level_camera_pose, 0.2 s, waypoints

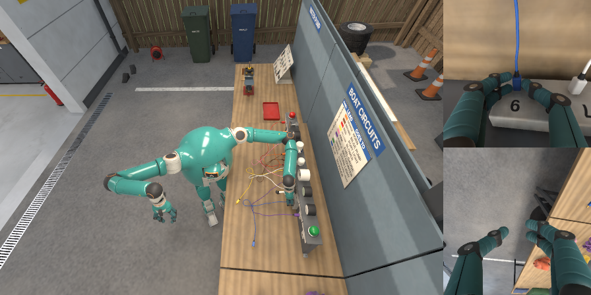R -351 1042 364, 2 97 -22, 99 2 14, 28, tips 0 -23 145, 12 22 147, -12 22 147. L 365 1328 570, 19 98 -11, 15 9 98, 14, tips 0 16 145, 12 -16 147, -12 -15 147. Base. Camera 2197, -5 78 62, 100 7 0
R412760341502597478599502514028t500500500i500500500m500500500 L591832393519598489515509598014t500500500i500500500m500500500 B500500500

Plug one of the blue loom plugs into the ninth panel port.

R412760341502597478599502514027t500501500 L588824393519598489515508598025t500507500i500493500m500493500 B499500500
